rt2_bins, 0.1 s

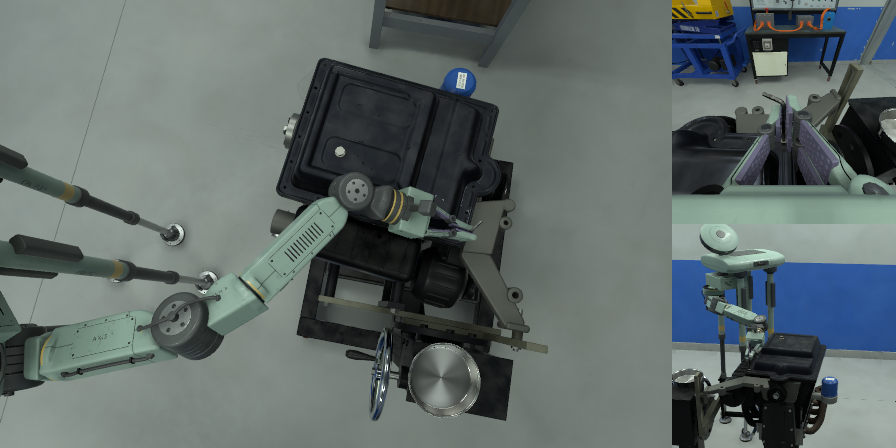R 506 833 1014, 72 62 -33, 65 -76 0, 4. Camera 476 552 1885, -14 9 -99, 56 83 0

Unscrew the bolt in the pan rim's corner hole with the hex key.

0 128 128 128 128 128 137 255
